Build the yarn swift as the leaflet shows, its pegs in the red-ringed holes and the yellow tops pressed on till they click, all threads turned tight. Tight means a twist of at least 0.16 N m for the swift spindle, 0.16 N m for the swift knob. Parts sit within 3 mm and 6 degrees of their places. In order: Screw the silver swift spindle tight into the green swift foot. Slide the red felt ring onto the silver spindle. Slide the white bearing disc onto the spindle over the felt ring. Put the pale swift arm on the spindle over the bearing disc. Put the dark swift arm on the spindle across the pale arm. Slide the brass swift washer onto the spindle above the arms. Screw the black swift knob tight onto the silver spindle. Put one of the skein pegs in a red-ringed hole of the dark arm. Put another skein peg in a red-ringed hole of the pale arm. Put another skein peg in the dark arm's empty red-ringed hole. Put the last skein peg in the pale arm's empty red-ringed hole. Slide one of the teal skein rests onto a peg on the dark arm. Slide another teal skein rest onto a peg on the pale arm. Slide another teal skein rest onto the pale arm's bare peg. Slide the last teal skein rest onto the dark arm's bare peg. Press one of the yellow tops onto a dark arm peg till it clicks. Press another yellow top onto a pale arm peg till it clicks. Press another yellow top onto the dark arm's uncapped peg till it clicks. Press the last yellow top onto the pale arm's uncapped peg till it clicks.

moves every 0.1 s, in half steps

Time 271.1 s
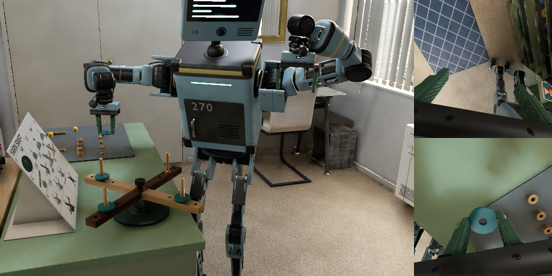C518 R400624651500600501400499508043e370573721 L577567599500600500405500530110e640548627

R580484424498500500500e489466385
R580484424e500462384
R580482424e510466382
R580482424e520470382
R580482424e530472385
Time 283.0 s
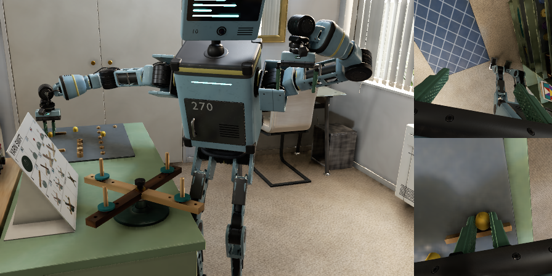C518 R311653730500600500403500474022e383585752 L577567599500600500405500530110e640548627

hold
hold
R500488500
R502470500
R509456493
R519452485
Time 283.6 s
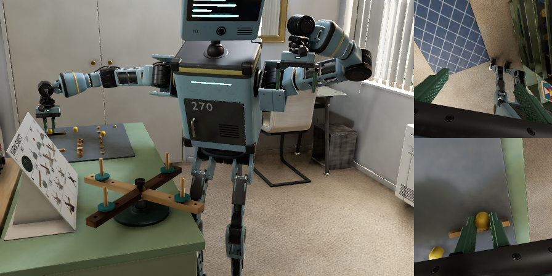C518 R311649730500600500403500474022e384583753 L577567599500600500405500530110e640548627

R536462466e514500523
R554478448e520504524
R568484435e522506526
R575484428e515502519
R580482424e512502514
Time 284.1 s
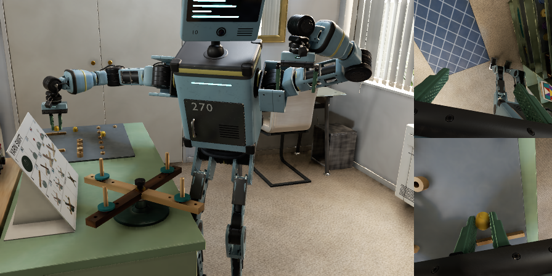C518 R326641715499600501403499474022e389584760 L577567599500600500405500530110e640548627

R580482422e507502507
R580482422
R580484424
R580482422e490500488
R580482422e483502479
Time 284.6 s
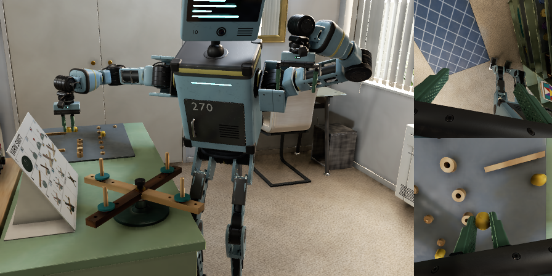C518 R347636695499600501403500474022e389583760 L577567599500600500405500530110e640548627

R580482422e480500476
R580484424
R580484424
R580482424
R580482424
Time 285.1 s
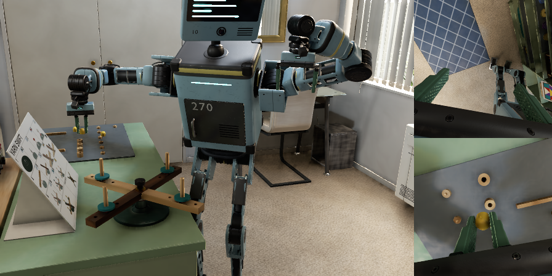C518 R368631675500600501403500474022e381580750 L577567599500600500405500530110e640548627

R580482424e466486435
R578482424498500500500e466486427
R578482424e468480417
R580482424
R580482424
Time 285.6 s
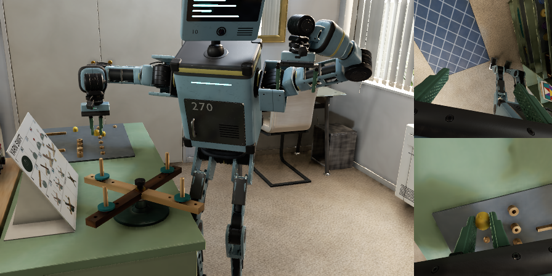C518 R390626654499600500403499474022e372575729 L577567600500600500405500530110e640548627

R580482424
R580482424
R580482424e497468386
R578482424498500498500e507466388
R580480424e517464387
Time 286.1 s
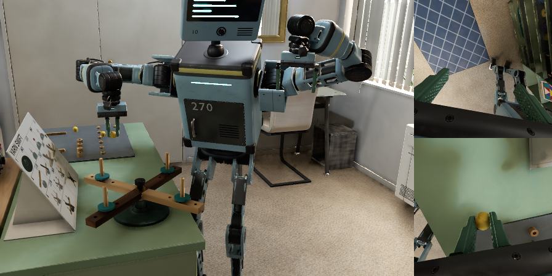C518 R409622636499600500403500474022e370567698 L577567599500600500405500530110e640548627

R580482426
R580482424
R580484426
R578482426
R578482426e555476406
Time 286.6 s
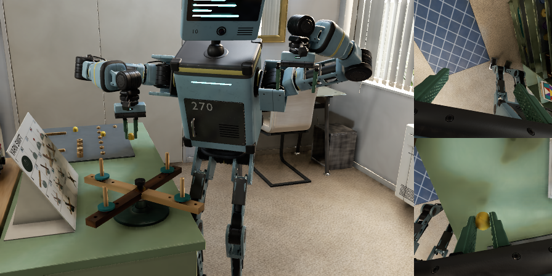C518 R432617613500600500403500474022e379560669 L577567599500600500405500530110e640548627

R580482424
R580480424
R580482424
R578482426
R573484431
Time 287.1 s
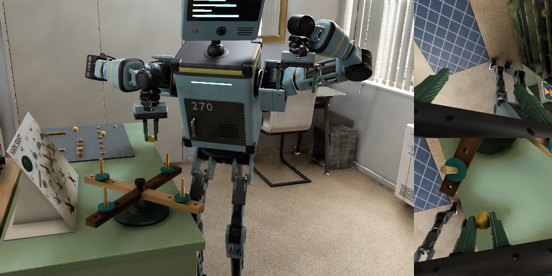C518 R453612593500600500403500474022e398556646 L577567599500600500405500530110e640548627

R565486438
R551492450e562492458
R534502465
R519512481
R507518493
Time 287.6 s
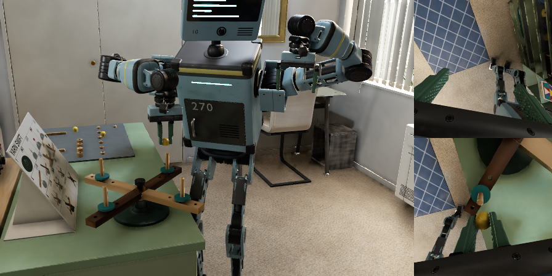C518 R466611581500600500403500474022e412555636 L577567599500600500405500530110e640548627

R500514498
hold
hold
hold
R504500489
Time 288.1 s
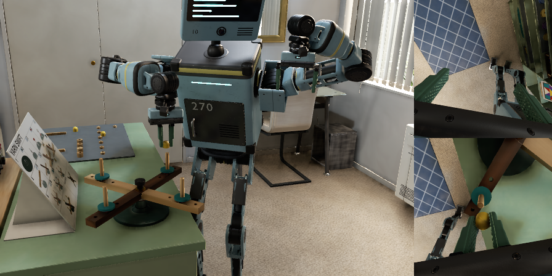C518 R466613581500600500403500474022e412556636 L577567599500600500405500530110e640548627

R506502477
R506510477
R505516485
R501516492
R500510500
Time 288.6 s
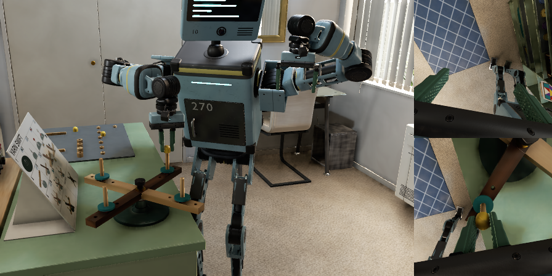C518 R467616576500600500403500474022e415558634 L577567599500600500405500530110e640548627

R500506502
R500508502
R500514502
R500520500
R502524502
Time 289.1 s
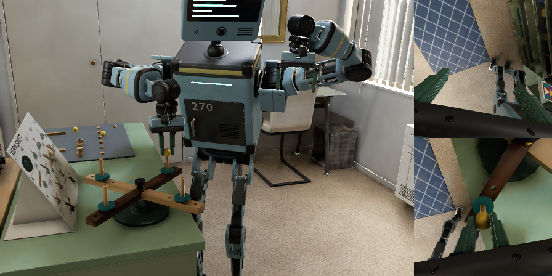C518 R467619577500600500403500474022e415560634 L577567599500600500405500530110e640548627

R503526505
R501524504
R500522502
R500522500
R500524500
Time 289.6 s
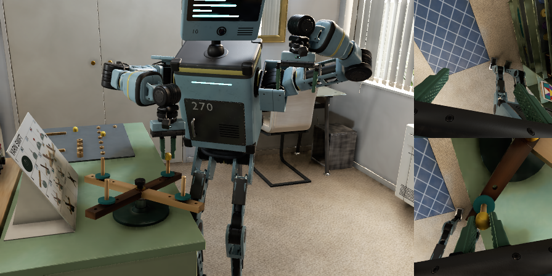C518 R468623578500600499403500474022e415562634 L577567600500600500405500530110e640548627

hold
hold
R498512500
R496502499
R496492497
R497484495
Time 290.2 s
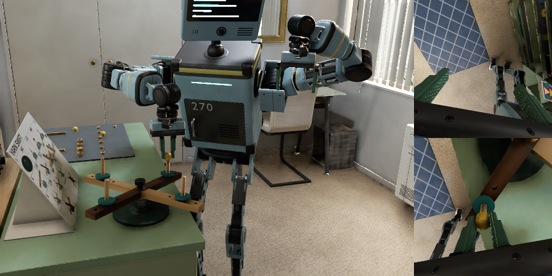C518 R467622578500600499403500474022e415562634 L577567600500600500405500530110e640548627

R497480495
R498480498
R500484500
R500490500
hold
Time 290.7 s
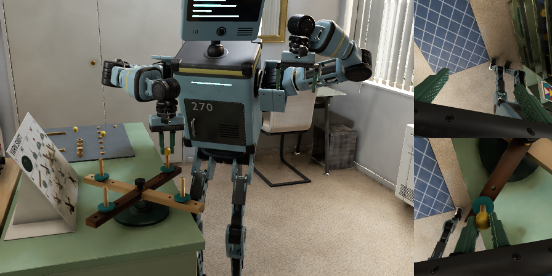C518 R467618577500600500403500474022e415560634 L577567599500600500405500530110e640548627

R500498500
hold
hold
R500504500
R500506500
R500506500
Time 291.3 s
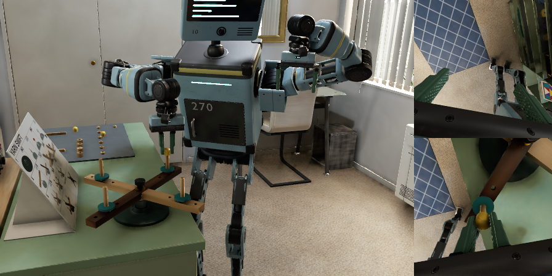C518 R467618577500600500403500474022e415560634 L577567599500600500405500530110e640548627

R500504500500500500514
R500504500
R500504500
hold
hold
hold
